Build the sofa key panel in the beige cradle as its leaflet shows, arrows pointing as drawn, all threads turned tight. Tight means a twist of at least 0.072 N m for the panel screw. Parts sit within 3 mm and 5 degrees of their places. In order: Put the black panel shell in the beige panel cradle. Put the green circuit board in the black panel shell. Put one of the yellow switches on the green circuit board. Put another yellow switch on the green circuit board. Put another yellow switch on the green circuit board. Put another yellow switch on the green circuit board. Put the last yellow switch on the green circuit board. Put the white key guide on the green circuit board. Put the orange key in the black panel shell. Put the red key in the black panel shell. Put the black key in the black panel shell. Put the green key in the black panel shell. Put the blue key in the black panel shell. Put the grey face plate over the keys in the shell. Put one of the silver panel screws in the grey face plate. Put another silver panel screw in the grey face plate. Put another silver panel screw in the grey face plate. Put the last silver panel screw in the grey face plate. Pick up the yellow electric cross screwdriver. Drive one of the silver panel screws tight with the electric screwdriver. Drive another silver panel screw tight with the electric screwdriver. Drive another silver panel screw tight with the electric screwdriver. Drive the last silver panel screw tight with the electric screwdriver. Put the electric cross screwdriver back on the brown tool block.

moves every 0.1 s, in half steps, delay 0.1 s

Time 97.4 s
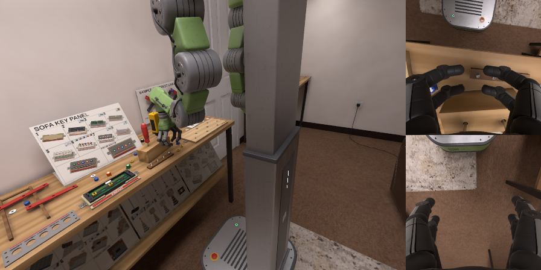C525 R594658506501600500422501563126t518426647i518574647m482574647r482426647e550555459 L452609466509599493445499416027t518522631i518478631m482478631r482522630e490546395

R506502496 L542526528
L532520517502500501500
L521514507
hold
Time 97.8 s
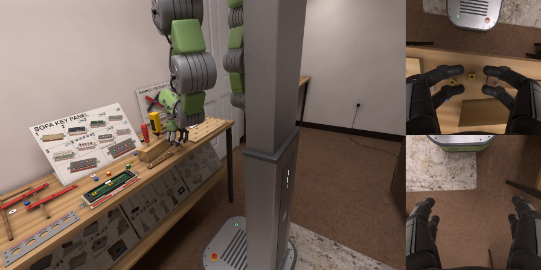C525 R594658506501600500422501563126t518426647i518574647m482574647r482426647e550555459 L458612471508599494445499416027t518522631i518478631m482478631r482522630e490547397

hold
hold
hold
hold
L508506493
